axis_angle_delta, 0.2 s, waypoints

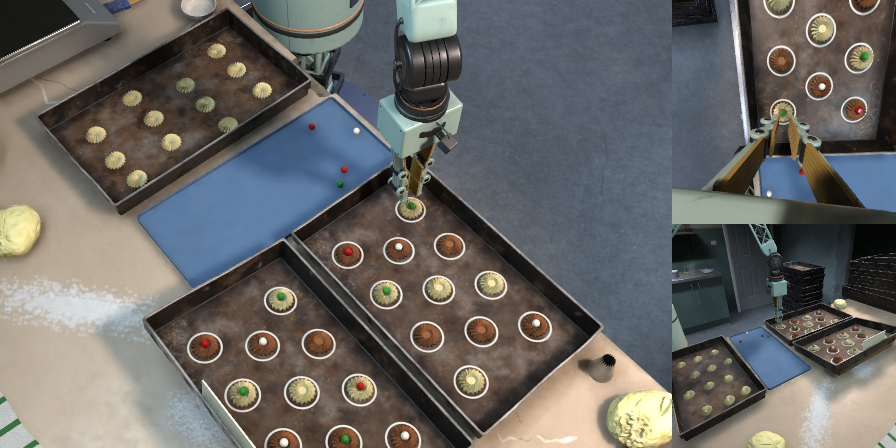R 417 -605 938, 0 0 -100, -67 -74 0, 20. Base. Camera 534 -1454 2111, -16 52 -84, 95 31 1

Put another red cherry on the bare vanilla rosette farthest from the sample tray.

position: -3.7 2.0 1.9; rotation: 0.96 0.29 -0.03 0.2; gripper: 2.3
base: 0.0 0.0 0.0
